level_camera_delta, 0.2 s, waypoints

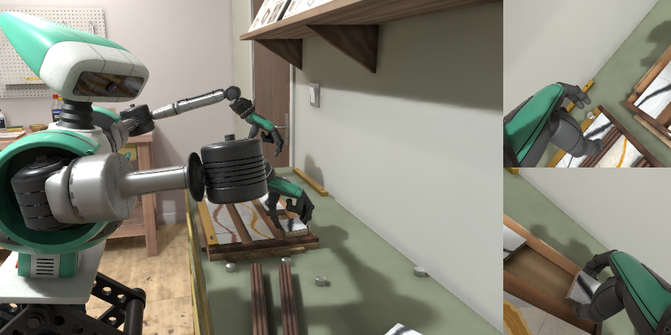R 91 393 963, 9 100 -1, 97 -9 21, 51, tips 15 14 124, 24 80 126, 7 80 125, -10 43 57, -22 41 51. L 38 292 1327, -1 100 1, -99 -1 11, 64, tips 15 -8 124, 24 -87 125, 6 -87 125, -10 -40 66, -21 -39 60. Base. Camera 463, 0 25 97, 100 2 0

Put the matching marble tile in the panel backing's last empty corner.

R499510500500500500485t500509499i500496500m500495499r500500500l500500500 L500500500500500500501t500500500i500501500m500500500r500500500l500500500 B500500500
